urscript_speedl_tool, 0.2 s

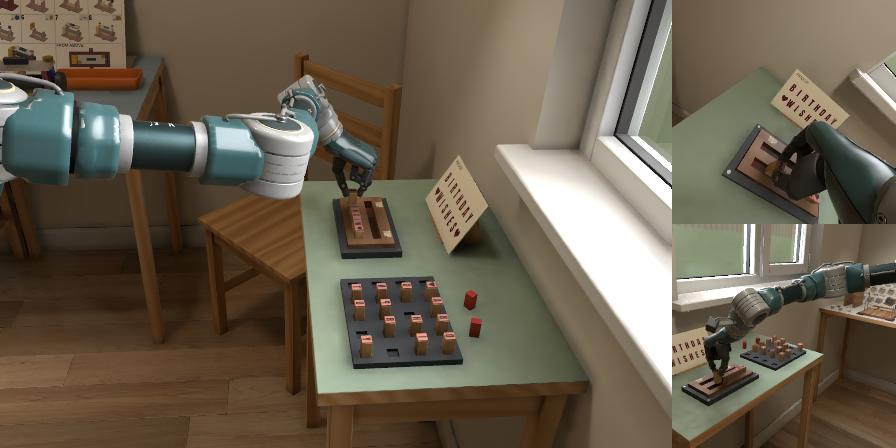R 55 619 1111, -1 100 0, 100 1 9, 4, tips 15 32 124, 16 58 125, 7 45 63, -11 43 56, -22 42 51. Base. Camera 687, 2 53 85, 100 -3 0

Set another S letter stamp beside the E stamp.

speedl(in_tool([-0.004, 0.002, 0.013, -0.09, 0.02, 0.04]), a=5)
rq_move(255)
set_thumb([0.000, 0.000, 0.000])
set_index([0.000, 0.000, 0.000])
set_middle([0.000, 0.000, 0.000])
set_ring([0.000, 0.000, 0.000])
set_little([0.000, 0.000, 0.000])
set_base([0.000, 0.000, 0.00])
